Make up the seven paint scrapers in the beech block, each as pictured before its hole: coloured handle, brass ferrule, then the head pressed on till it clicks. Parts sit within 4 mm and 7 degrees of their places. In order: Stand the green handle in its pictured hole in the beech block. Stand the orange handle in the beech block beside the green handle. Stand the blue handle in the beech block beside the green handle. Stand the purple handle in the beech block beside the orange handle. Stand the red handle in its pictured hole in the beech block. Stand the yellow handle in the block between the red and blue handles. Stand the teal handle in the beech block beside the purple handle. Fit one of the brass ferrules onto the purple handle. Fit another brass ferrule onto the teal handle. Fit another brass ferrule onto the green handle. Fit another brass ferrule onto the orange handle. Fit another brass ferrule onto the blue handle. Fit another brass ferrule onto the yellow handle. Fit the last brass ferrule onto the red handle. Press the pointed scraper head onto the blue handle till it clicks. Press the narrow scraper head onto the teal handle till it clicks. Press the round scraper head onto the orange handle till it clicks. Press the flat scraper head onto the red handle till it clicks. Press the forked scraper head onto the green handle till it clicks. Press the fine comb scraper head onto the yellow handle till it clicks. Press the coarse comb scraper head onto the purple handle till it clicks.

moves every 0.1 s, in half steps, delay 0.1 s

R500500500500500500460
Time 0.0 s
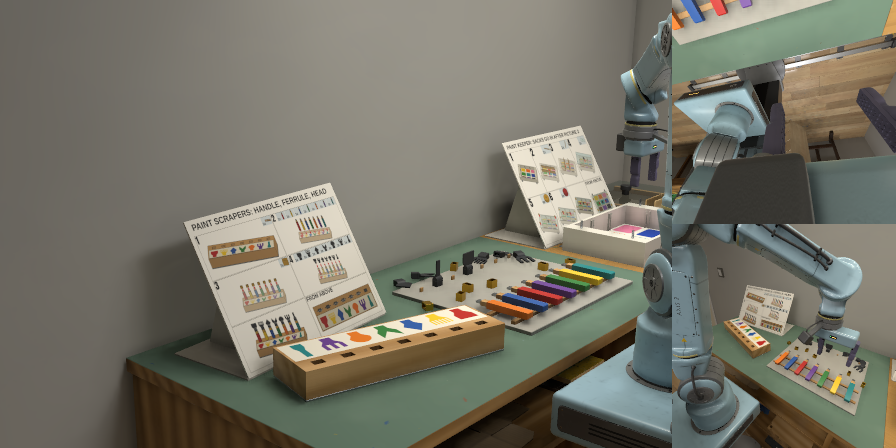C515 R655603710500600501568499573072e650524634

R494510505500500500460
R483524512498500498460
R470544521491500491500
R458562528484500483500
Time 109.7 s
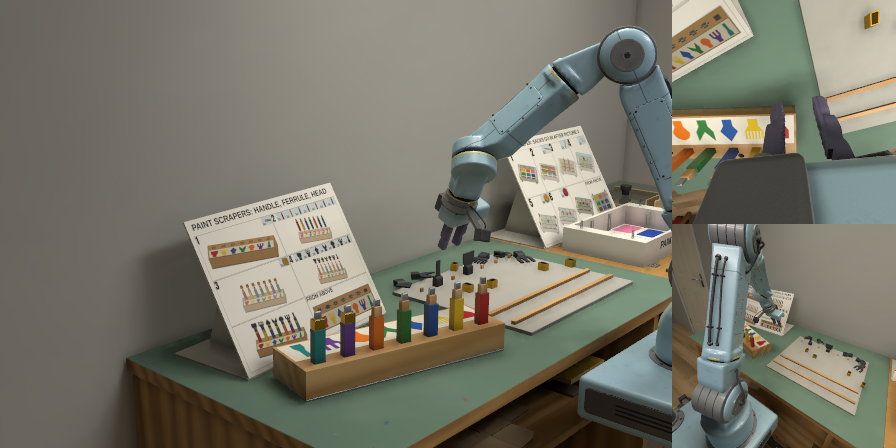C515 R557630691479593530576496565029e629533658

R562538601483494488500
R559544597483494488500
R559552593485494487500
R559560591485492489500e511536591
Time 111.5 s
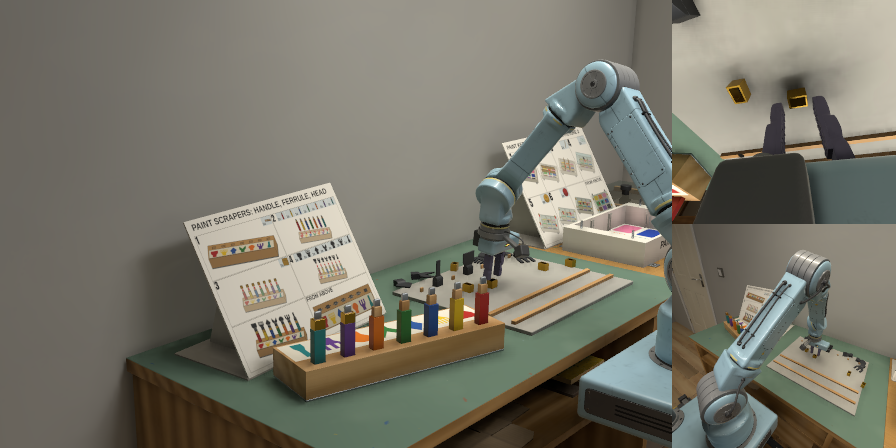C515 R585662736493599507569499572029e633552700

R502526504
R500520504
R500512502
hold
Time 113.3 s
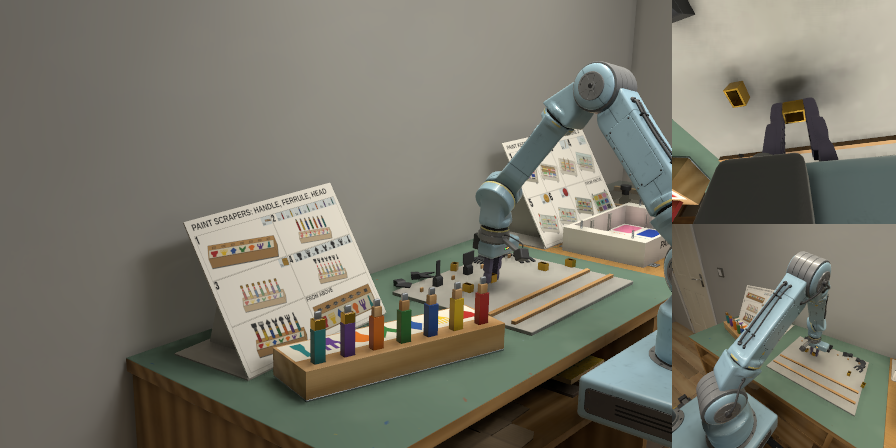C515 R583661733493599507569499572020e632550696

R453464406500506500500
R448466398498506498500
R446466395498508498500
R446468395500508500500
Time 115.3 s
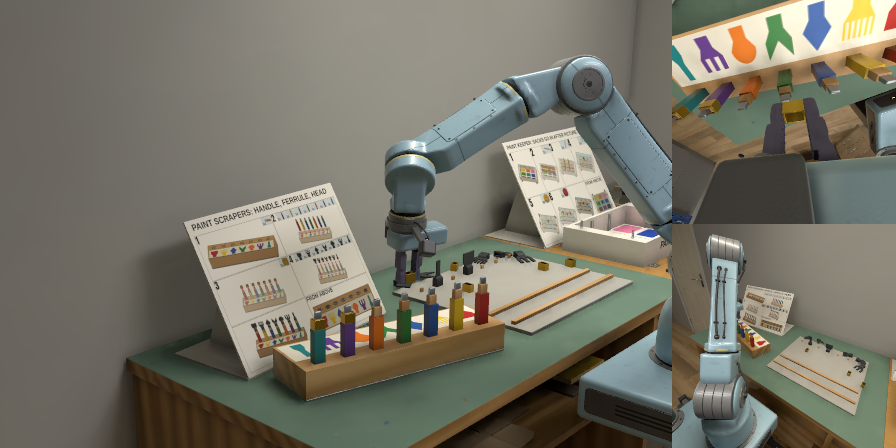C515 R529628628496600508585499552020e603545642

R498510498
hold
hold
hold
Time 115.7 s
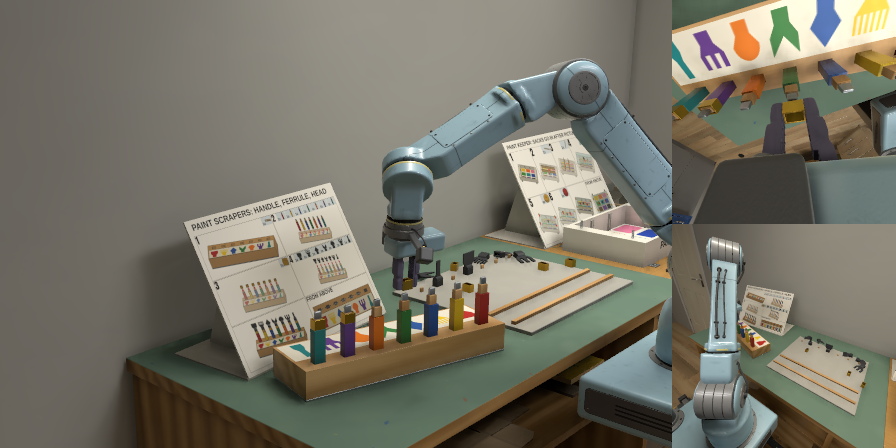C515 R528630627495600508585500552020e602546642

hold
R500508502498502500500
R498514502496502500500
R498518502
R500518500
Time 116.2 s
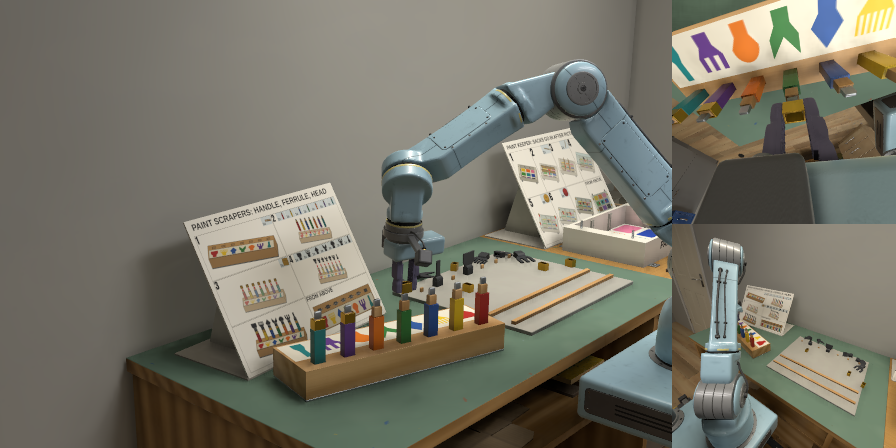C515 R528632628495600506586501552020e601547642

R500524500
R500530500
R500528500
R500522500
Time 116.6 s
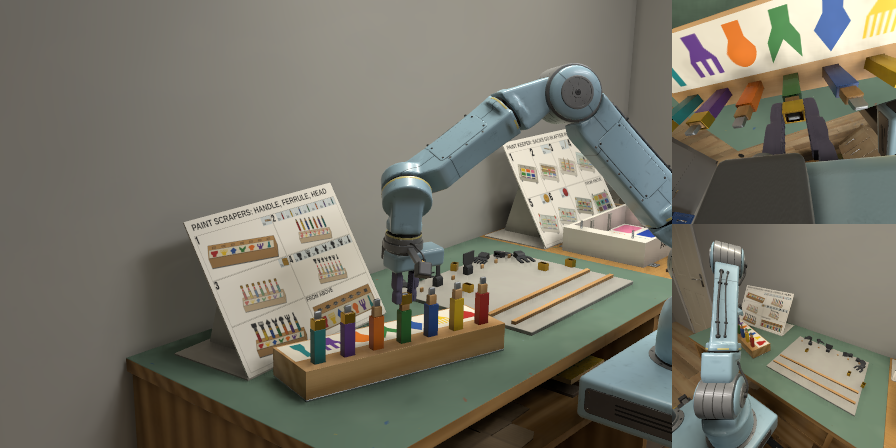C515 R528638628495600506586501552020e599548642

R500512500
R500506500
hold
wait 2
R500502498500500500510
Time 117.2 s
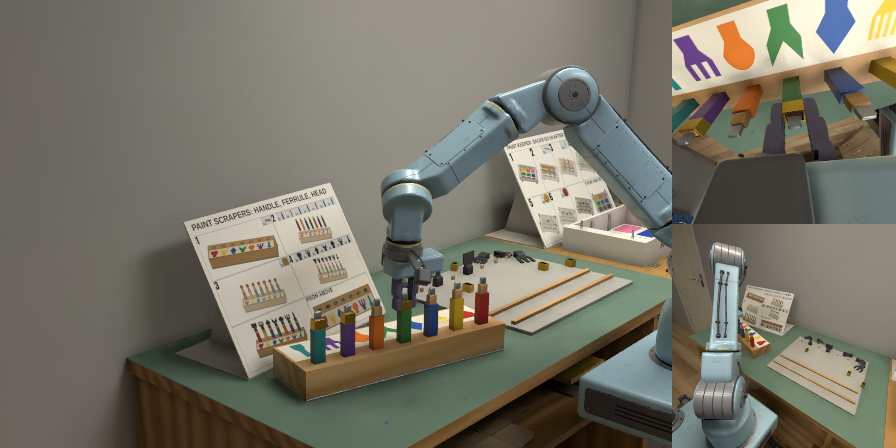C515 R528640628495600507586501552020e598549642

R500502498500500500509
R500502500
hold
R500494498
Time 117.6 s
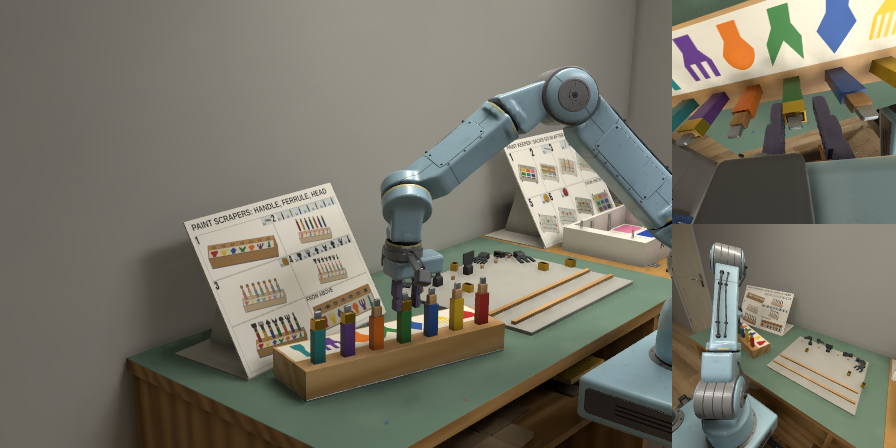C515 R528640628495600507586501552029e598549642

R498484496
R498468498
R502448502
R512454525500504500500
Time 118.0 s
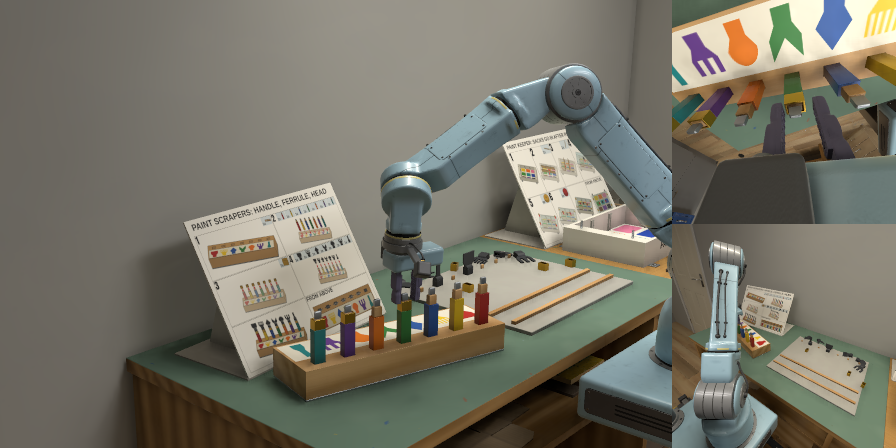C515 R528633627495600507586501552029e601547642

R526482562500512500500
R535512595498524500500
R541524611498536500500
R543530612500544498500
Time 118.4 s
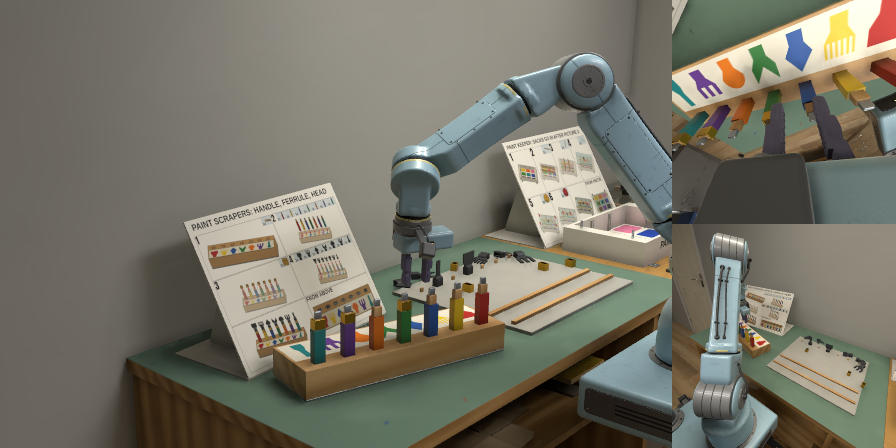C515 R535633645496600506593501536029e607543649

R543530614500548498500
R543530614500548500500e516498547
R545530614500546500500e512502547
R545530614500546498500
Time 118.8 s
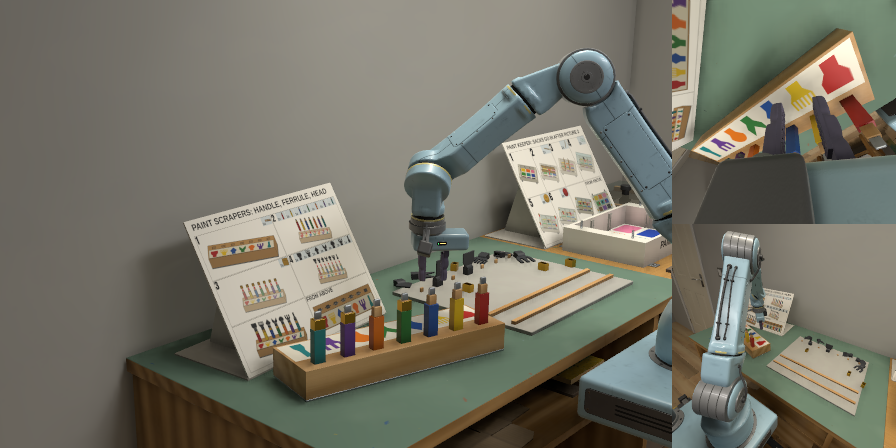C515 R545640670499600507600501501029e611542658

R545530614500546498500
R543530612500546500500
R543530614502546500500
R543532614502546500500
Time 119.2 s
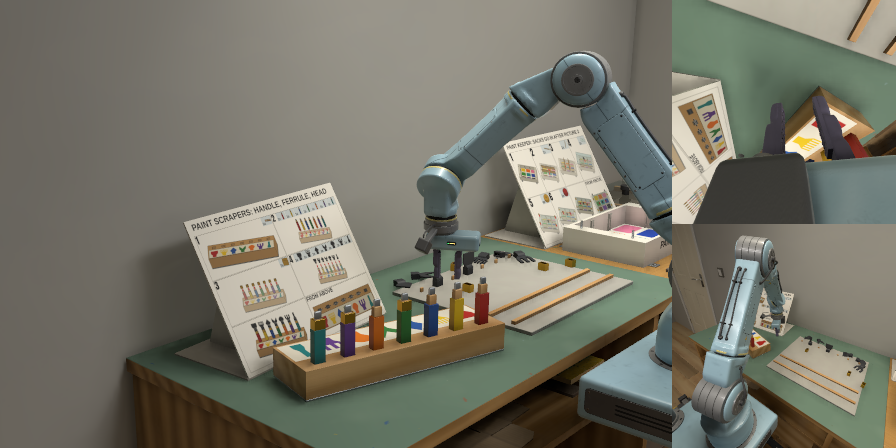C515 R555647695502600507594500466029e611545667

R543532614502546500500
R545530614502546500500
R543528610502544500500
R538530601502534500500e499530556
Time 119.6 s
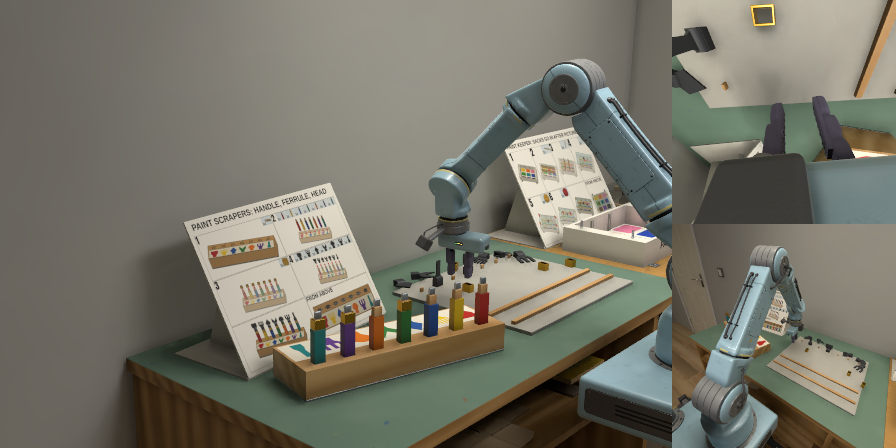C515 R564653717504600507579501439029e611549675

R530530580502520498500e501530550
R521528552
R513528527502502500500
R505522510
